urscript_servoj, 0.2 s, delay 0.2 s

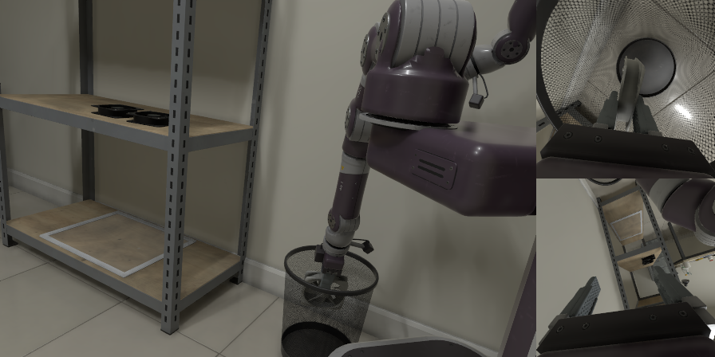R joints -2 2 24 135 -54 -44 27, 424 -53 774, 61 58 -54, -63 77 12, 94. L joints -19 93 36 38 24 -6 66, 464 57 247, 31 -6 -95, -89 32 -31, 29. Torso joints 428. Camera -407 522 794, 92 -28 -27, -26 -96 11
servoj([-0.0287, 0.0284, 0.4175, 2.3564, -0.9387, -0.7749, 0.4656]) # right
rq_move(0) # right
servoj([-0.3368, 1.6237, 0.6252, 0.6679, 0.4162, -0.1036, 1.1475]) # left
rq_move(177) # left
set_torso([0.428])

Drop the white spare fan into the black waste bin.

servoj([-0.3367, 1.6283, 0.6136, 0.6748, 0.4232, -0.1021, 1.1407]) # left
rq_move(86) # left
